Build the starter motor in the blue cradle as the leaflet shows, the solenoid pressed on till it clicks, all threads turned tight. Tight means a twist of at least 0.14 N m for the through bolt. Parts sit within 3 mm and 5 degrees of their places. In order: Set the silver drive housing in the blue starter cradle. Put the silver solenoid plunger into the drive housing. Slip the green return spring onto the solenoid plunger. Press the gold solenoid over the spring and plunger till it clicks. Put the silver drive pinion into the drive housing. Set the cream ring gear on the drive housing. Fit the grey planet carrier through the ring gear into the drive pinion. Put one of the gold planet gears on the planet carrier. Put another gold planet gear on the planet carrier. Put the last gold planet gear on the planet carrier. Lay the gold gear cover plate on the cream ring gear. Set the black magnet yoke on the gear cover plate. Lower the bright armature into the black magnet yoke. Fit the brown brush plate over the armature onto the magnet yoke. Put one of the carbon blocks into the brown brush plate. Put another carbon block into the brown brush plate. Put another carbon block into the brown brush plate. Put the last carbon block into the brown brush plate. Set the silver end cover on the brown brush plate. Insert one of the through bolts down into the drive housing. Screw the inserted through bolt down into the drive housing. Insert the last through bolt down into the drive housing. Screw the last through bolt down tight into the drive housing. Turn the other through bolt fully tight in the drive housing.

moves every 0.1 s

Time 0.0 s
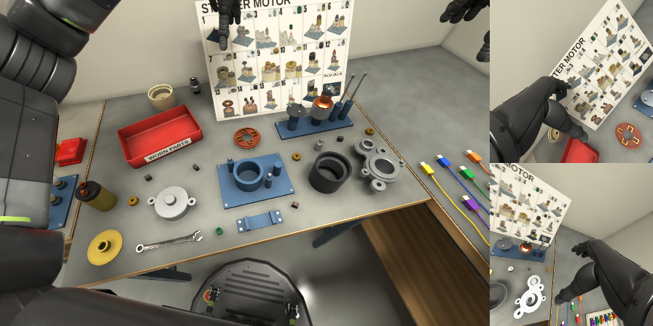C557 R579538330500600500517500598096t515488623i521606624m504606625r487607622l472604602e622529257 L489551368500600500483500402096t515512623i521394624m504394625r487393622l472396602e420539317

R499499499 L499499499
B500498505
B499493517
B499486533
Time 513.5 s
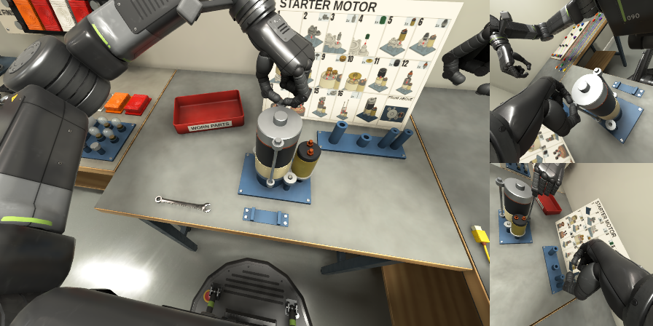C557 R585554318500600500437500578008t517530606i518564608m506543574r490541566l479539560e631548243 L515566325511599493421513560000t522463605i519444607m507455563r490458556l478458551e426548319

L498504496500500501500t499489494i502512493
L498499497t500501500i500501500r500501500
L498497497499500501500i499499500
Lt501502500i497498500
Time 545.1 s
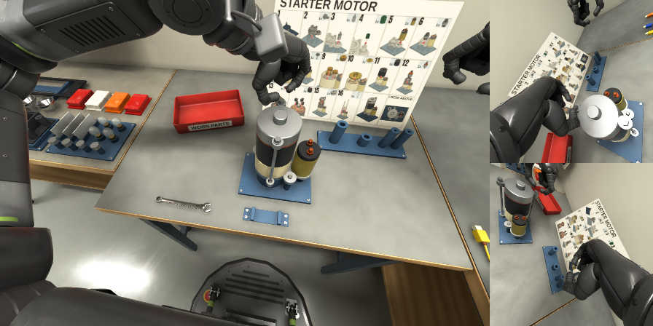C557 R585554318500600500437500578008t517530606i518564608m506543574r490541566l479539560e631548243 L514562326510599506416512447007t518469606i518436608m507457574r491460566l479461559e411534313

L499501499500499500500
L499504499500498500500
L499506499500498500500
L498505499500498500500
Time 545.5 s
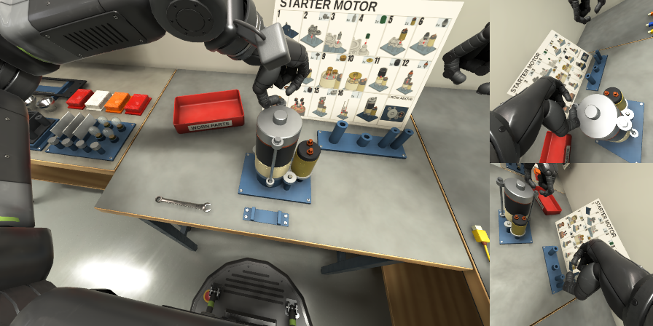C557 R585554318500600500437500578008t517530606i518564608m506543574r490541566l479539560e631548243 L514564326510599507417512445007t518469606i518436608m507457574r491460566l479461559e411535313

L498503499
hold
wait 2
L499500499t500496500i501505500
L499502499500499499500
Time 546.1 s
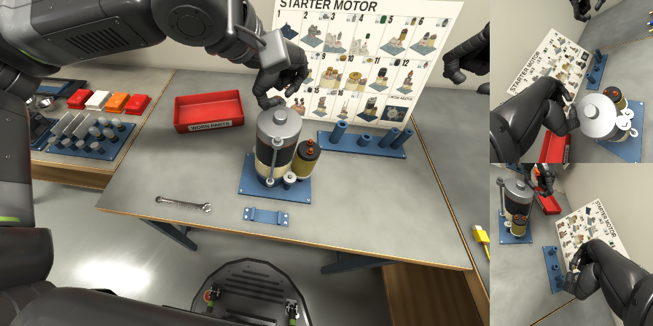C557 R585554318500600500437500578008t517530606i518564608m506543574r490541566l479539560e631548243 L514565326510599507418512444007t518469606i518436608m507457574r491460566l479461559e411535313

L499502499500497499500
L499501499501496500500t499498500i500505500
L499504499t499503500i500505500
L499508499500501500500i500502500
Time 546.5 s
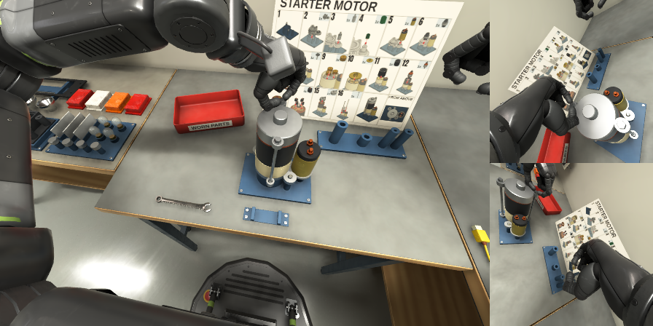C557 R585554318500600500437500578008t517530606i518564608m506543574r490541566l479539560e631548244 L514566326510599508420513441001t517465606i518443608m507457574r491460566l479461559e412535313

L499508500499502500500t501491495i502509494m500500499r500500499l500500499
L498508499499506501500t503480489i504518487m500500497r500500497l500500498
L499507499500520501500t504473483i506524481l500500497
L500507499500536501500m500500497r500500497
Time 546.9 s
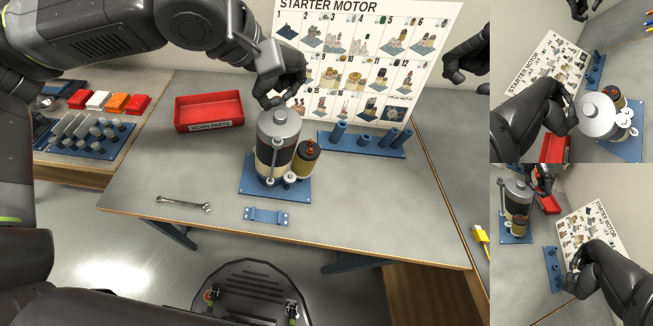C557 R585554318500600500437500578008t517530606i518564608m506543574r490541566l479539560e631548244 L514566326510599506414512451000t518465604i519443607m507457572r491460563l479461557e410538313

L500507499500544500500i506525480m500500497r499500497l501499497
L501507498500547500500t502474482m500500497
L501508497500547500500m500500497r500500497l501499498
L501508496500547501500t501475482m500500497r500499497l500500498e529518512
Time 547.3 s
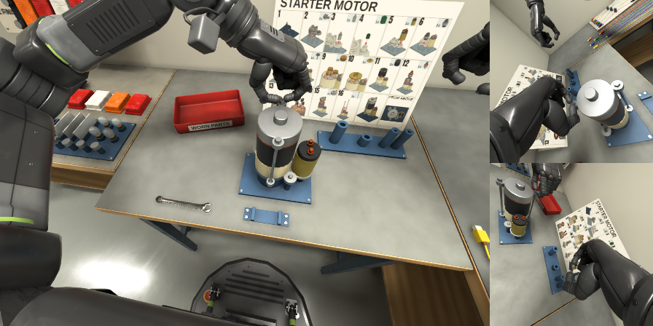C557 R585554318500600500437500578008t517530606i518564608m506543574r490541566l479539560e631548243 L515566326513599499401513510000t521463604i518442607m507456568r490460560l479460555e414547316

L501507494500547501500e536513512
L500507493500545500500m500500497r500499498l500500498e539510511
L499507493500530500500
L498507493500514501500m500500497r500499498l500499498
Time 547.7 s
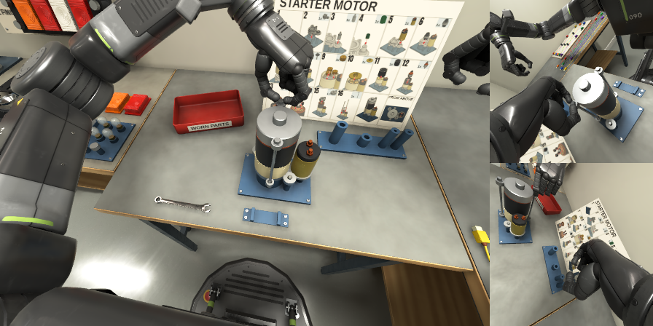C557 R585555318500600500437500578008t517530606i518564608m506543574r490541566l479539560e631548243 L515566326511599493421513560000t523463604i518442607m507456565r490459558l479460552e427550319

hold
hold
Lm500498499r499499499l500499500
hold
L498506494t499486492i503515491m500499500r500499500
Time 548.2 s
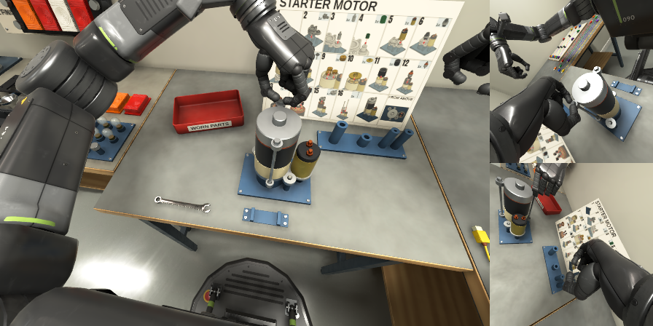C557 R585554318500600500437500578008t517530606i518564608m506543574r490541566l479539560e631548243 L515566326510599492423512562000t523463605i518442607m507455563r490458556l478459551e427549319

L498504494t500501500i500501500m500502501r501501500l500501500
L497502494i500499500
L497500495500501500500t500502500i500498500m500501500
L498495497t501502500i499497500
